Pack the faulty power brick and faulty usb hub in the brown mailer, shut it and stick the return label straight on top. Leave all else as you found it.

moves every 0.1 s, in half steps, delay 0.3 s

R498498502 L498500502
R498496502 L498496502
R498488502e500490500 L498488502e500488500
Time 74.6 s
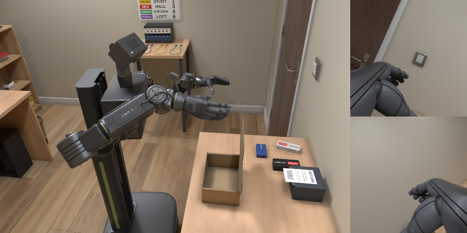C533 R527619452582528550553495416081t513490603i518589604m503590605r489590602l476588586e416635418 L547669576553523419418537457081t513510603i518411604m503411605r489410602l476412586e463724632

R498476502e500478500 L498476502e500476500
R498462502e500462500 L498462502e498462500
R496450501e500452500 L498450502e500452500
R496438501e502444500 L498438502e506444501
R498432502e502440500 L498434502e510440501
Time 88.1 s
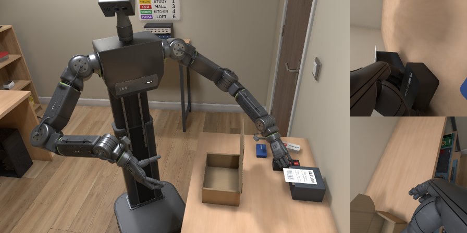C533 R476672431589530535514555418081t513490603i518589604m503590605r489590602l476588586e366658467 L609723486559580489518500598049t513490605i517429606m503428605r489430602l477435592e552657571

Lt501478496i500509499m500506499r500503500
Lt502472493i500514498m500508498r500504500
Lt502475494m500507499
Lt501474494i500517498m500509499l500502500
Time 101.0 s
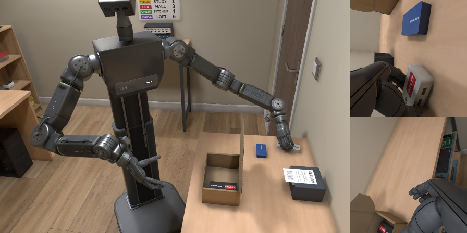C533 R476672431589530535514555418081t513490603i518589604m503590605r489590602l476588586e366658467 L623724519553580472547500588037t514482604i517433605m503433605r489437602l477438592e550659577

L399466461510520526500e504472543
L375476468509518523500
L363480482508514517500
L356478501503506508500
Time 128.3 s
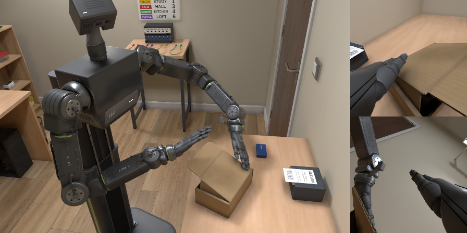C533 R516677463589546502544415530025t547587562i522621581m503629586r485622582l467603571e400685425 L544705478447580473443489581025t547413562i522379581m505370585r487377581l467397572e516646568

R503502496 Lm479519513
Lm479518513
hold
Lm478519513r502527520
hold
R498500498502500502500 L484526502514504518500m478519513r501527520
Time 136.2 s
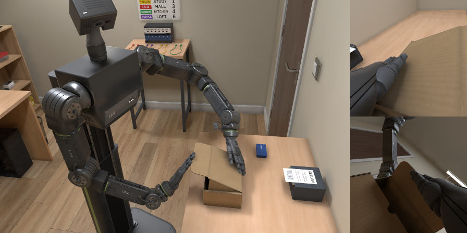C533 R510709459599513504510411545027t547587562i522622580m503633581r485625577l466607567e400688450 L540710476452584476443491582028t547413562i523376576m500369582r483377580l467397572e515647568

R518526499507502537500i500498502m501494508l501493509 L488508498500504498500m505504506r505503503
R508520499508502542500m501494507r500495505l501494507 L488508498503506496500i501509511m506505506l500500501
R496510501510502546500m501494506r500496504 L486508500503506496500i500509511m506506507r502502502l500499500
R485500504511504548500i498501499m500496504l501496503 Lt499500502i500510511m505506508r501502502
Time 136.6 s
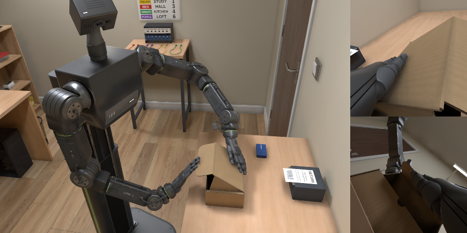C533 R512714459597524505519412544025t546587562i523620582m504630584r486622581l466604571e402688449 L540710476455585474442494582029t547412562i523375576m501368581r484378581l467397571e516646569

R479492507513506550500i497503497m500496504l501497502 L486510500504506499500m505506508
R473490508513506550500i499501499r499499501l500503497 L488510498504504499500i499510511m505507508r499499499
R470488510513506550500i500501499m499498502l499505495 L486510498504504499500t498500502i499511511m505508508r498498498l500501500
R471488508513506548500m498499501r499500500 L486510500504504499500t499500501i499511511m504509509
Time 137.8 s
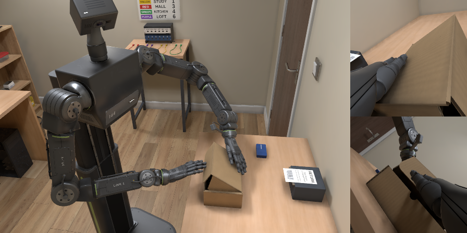C533 R504716462566575509570435528024t546587562i522621581m504628587r485621583l467603572e391684425 L540710476460588473443500582023t545412563i524381582m505372587r485378582l467396571e515646570

Rr499500500 Li496510510m501504501
Rr500499500
R502498498501502506500r500501499 L490510501506502503500i496511511m502501500
R504494499502502512500 L490508501504502503500m502502503
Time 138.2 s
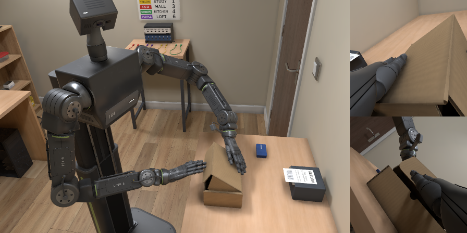C533 R504716462565575509571435528025t546587562i522621581m503629586r485621583l467603572e391684424 L540711476460588473443499582024t546413562i523379580m504373587r485378582l467396571e515646570

R507492497505500519500 L490510499502500502500m502499499
R507490495506500525500m499500500r499500499 L490510499500500500500i496512512m502502503
R505490495506500529500r499500498 L490512499501500496500i496513512m502501501
R499494496506500531500r499500499 L492514499499500490500t500500501m502500501
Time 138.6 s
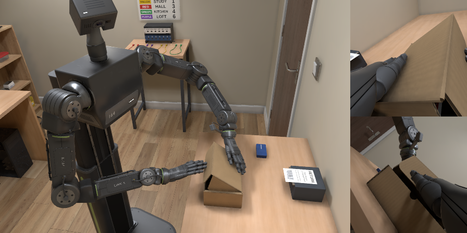C533 R504715462561578510574439527025t546587562i522621581m503629586r486622583l467603572e393683420 L540711476460587472442500582025t547413562i523378580m503372585r485378582l467396571e515646570

R492498497506500531500r498501497 L494520499501500482500i496513512m503501502
R490500499504500527500m497500500r498501497 L496522501499502476500
R488502500505500523500r498502496 L496524501500502472500t501501501m501503503
R490504501504502517500m496500500r498502495 L498524500500502470500t500501501i497512511m501502503
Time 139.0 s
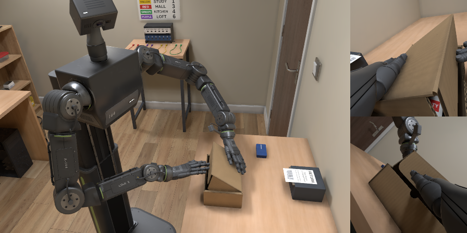C533 R504714461549586512583450526025t546587562i522621581m505629585r486620584l467603572e400680411 L540712476466589469441506581025t547413562i522379581m505372586r485378582l467396571e514646571

R492504501502502512500r498503494 L498524500500502470500
R492502501r498503494 L498522500502502472500m500501502
R494502501501500504500r498504493 L498520502501500478500i497510510
R490490501m497502497r499503496 L496518501502500484500t500500501m499502502
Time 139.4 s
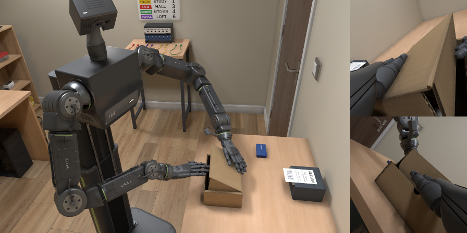C533 R502715462540591514587458525024t546587562i522621581m504628587r485620584l467603572e403678408 L541714475480592467443516581023t547413562i522381582m505373588r485378582l467396571e513647572

R484472502499498504500m498502497 Li497509508m499499498
R486442498495496509500e521478465 Lt501500501i497510509m499500499
R501412494491492517500e558462448 Lt501501500m500498498
R525412477487490522500m501502498r500501499 Lt502501500i498509508m500498498
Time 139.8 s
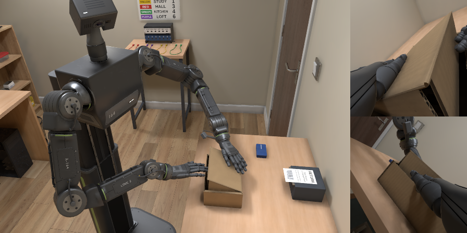C533 R501715462538592514588460525024t546587562i522621581m502627587r485622579l467603572e403678407 L542715475491593465446525580022t546412563i522381584m504374589r485378582l467396571e509651573

R551434453486488524500m502500501r501501501 Li499509508m500498498
R559472442489488521500m502500501 Lt500500501
R546508448492492515500r501498503 Li499508508
R523532465495496509500m501500500r501496505 Li498508507
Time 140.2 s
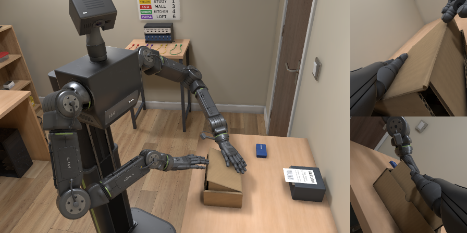C533 R503702458527596510590471532025t546587562i522621581m502630584r484625577l467603572e413671398 L542715475493593465446526580024t548413562i522381583m504372586r485378582l467396571e508652573

R502546484497498506500m500499500
R491548495497500506500r500499502 L496498501
R486548500 L496482501
R488544502497500504500m500501498 L496452512t499500500
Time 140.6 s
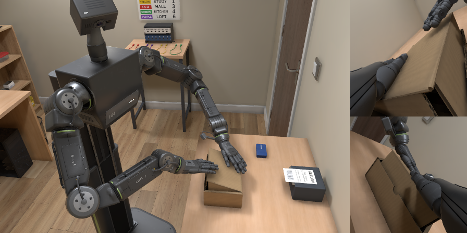C533 R508706451519598507591479536024t546587562i522621581m504628587r485622581l467603572e419666394 L542716475493593465446526580025t547413563i522380582m504371586r485378582l467396571e508652573

R490538501499500504500m500501498 L496422526i499505505
R494530501m500501498 L496398544i501497498
R494524501r500500499 L493392562i502493494
R496516501m500500498 L494404566i502493493
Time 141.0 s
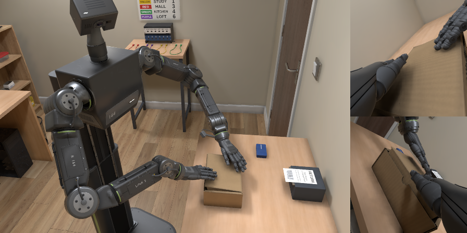C533 R507713451517598507591481536025t546587562i522621581m503629586r485622582l467603572e417668396 L542710477492594467446524581021t547413563i520388589m504371586r485378582l467396571e509649576

Rm500500498r500500499 L496422556
R498496500m501500499 L495448538
R498478498m501497502 L495472520
R498460498m502499499r500500501
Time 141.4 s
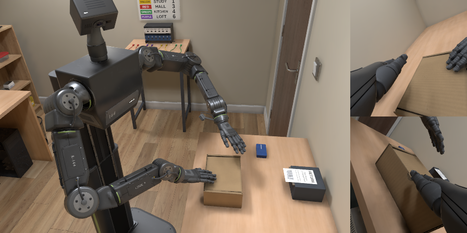C533 R506716452517598507591482536025t546587562i522621581m503630585r485622581l467603572e417669396 L541694487492594467446524581025t546413563i523380582m504371586r485378582l467396571e508635587

R498450500m501500497
R498456500m500501499
R498470500m500501498
hold
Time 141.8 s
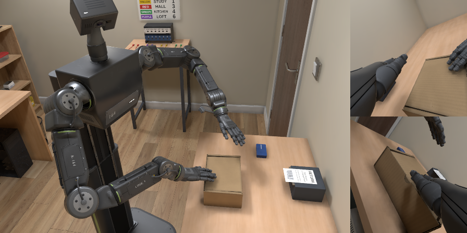C533 R506712451516598507592482536024t546587562i522621581m504627588r485622581l467603572e417668396 L541691489492594467446524581025t546413563i523380582m504371586r485378582l467396571e507632589

hold
hold
hold
Lt503501500i500501501
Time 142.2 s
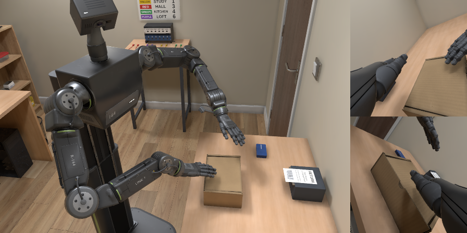C533 R506707452516598507592482536025t546587562i522621581m504629586r485622582l467603572e418667394 L541690489492594467446524581025t546413563i523380582m504371586r485378582l467396571e507632589

Lt516516509i498508508m500505505r500502501l500501501
Lt518540525i497518516m500518513r501509508l501503504
Lt500564537i496525519m500527517r503516513l504507508
Lt464576533i497523514m500532513r503522515l508512512
Lt450562519i498515508r503517510l508512510
Lt464538503r502516507
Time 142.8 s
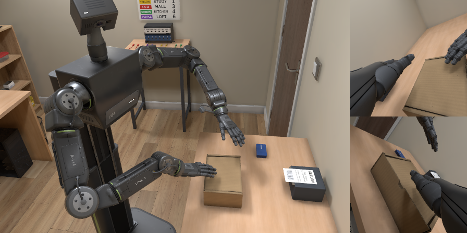C533 R506707451516598507592482536025t546587562i522621581m504629585r485622582l467603572e418667394 L541690489492594467446524581037t564436578i520391593m504383595r486384587l467398573e507632589

hold
Lt492506498l501502501
R499498496500498500500 L500500498500498498500t494492501i500506502m500506501r500507501l501505503
R502498486500494500500 L507500493501494496500t496485501i500511501m500512500r500512500l501508505
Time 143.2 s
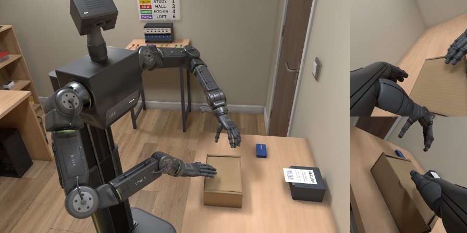C533 R506707451516598507592482536025t546587562i522621581m504629585r485622582l467603572e418667394 L541691489492594467446524581081t521504605i518410604m504409605r489404600l475410584e507632589

R507496467500486498500 L520502485499488492500t499484501i500512501m500512500r500512500l501508504
R514494445500476498500 L534504473500478488500t500488500i500510500m499512500r500511500
R519490426502468498500 L548506462499470482500t500488500i500510500m499512500r500512500l501507503e503562466
R523488408502462498500 L559506454497462477500t500487500i500511500m500512500r500512500l500511502
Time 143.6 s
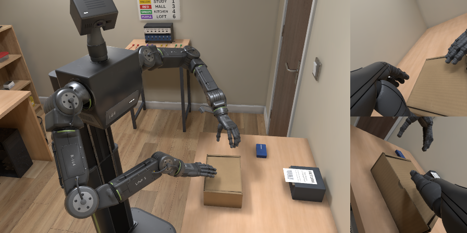C533 R507707450516598507591483538025t546587562i522621581m504629585r485622582l467603572e419665393 L542691489493594467445524580068t513499605i518419606m504418605r490418602l476417588e507633588

R527484399503460496500 L566506451498458475500t500494500i500510500m500512500r500512500l500516501
R529482395503460496500 L568506449496456475500t500496500i500511500m500510500r500507500l500512500
R531482397503462496500 L568506451496456473500t500497500i500506500m500505500r500505500l500503500
R530482405503464496500 L570508451498456473500i500505500m500504500r500504500l500503500
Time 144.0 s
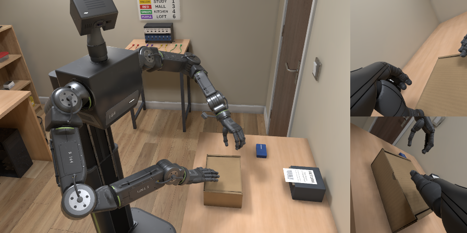C533 R510706439515598511582482554025t546587562i522621581m504629585r485622582l467603572e422652383 L551692483508594466435530570039t513484605i518432606m503433605r490433602l477429592e507645582

R523484423505468497500 L570508450498456473500t500500499m500501500
R516488444505474497500 L568508449498456473500t500493499i500506499m500503500
R509492465503482496500 L568508447498456473500t500499500i500500499m500501500
L568510449498456473500i500499500
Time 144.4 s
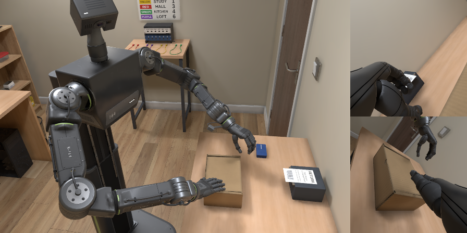C533 R514704424514598514570480568025t546587562i522621581m504629585r485622582l467603572e425646380 L561693475526591468426540554029t513481605i518440606m503440605r490439602l477436592e505657573

L568510449498456473500m500499500e486544371
L566512449498458473500
L561518452499464478500
L556526460499472482500
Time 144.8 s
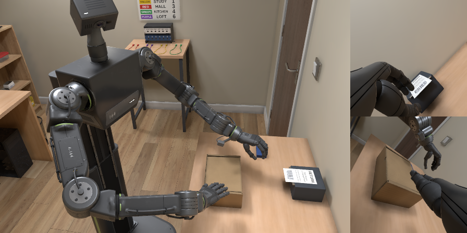C533 R517703416514597518560477576025t546587562i522621581m504629585r485622582l467603572e427647381 L576695466548585477421553532025t513479604i518442605m503442605r490441602l477439592e501671549

L544530472500480488500
L529528484
L515520492
L506510499500498498500
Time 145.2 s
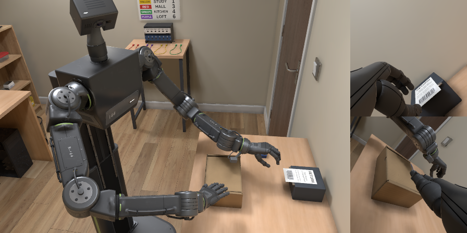C533 R517703416514597518560477576025t546587562i522621581m504629585r485622582l467603572e427647381 L586698459561578487423562516026t513480604i518441606m503441605r490441602l477439592e501673531

hold
L500500502
hold
hold
